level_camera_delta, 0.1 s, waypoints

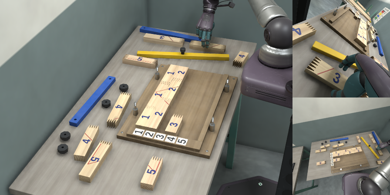R 276 1113 1994, 0 100 0, -35 0 -94, 61, tips 15 9 124, 23 85 125, 6 84 125, -10 41 66, -21 39 59. Base. Camera 1148, -1 59 81, 100 2 0

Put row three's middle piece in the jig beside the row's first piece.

R500500499500498500499i500501500m500501500r500500499l499501499 B500500500
